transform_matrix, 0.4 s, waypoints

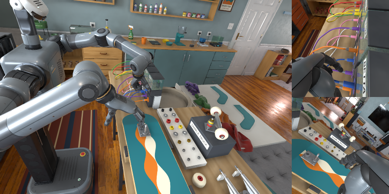R 446 -421 1174, 0 0 -100, 100 0 0, 96, tips 17 -13 122, 29 106 123, 6 107 125, -18 107 121. L 617 -25 1060, 58 -12 -81, 51 -72 47, 42, tips 14 -7 123, 27 -87 125, 6 -44 73, -13 -40 66. Base. Camera 394 -825 1570, 24 79 -56, 97 -21 12
right matrix: -0.001 1.000 -0.003 0.446 1.000 0.001 -0.004 -0.421 -0.004 -0.003 -1.000 1.174; gripper: 0.096; thumb: 0.017 -0.013 0.122; index: 0.029 0.106 0.123; middle: 0.006 0.107 0.125; ring: -0.018 0.107 0.121
left matrix: 0.637 0.509 0.579 0.617 0.683 -0.721 -0.118 -0.025 0.357 0.470 -0.807 1.060; gripper: 0.042; thumb: 0.014 -0.007 0.123; index: 0.027 -0.087 0.125; middle: 0.006 -0.044 0.073; ring: -0.013 -0.040 0.066
base: 0.000 0.000 0.000

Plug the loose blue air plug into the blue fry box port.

right matrix: 0.000 1.000 0.000 0.446 1.000 0.000 0.000 -0.421 0.000 0.000 -1.000 1.174
left matrix: 0.637 0.509 0.578 0.568 0.682 -0.722 -0.116 -0.015 0.358 0.468 -0.808 1.110; gripper: 0.049; thumb: 0.017 -0.002 0.124; index: 0.028 -0.091 0.125; middle: 0.006 -0.044 0.075; ring: -0.013 -0.040 0.067
base: 0.000 0.000 0.001
